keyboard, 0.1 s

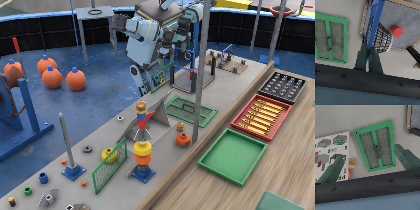R 63 951 1844, 0 100 0, 58 0 81, 110. L 196 960 2077, 3 100 -2, 59 0 81, 7. Base. Camera 1300, 0 58 82, 100 0 0

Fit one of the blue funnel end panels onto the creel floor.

L> a1 f1 x7
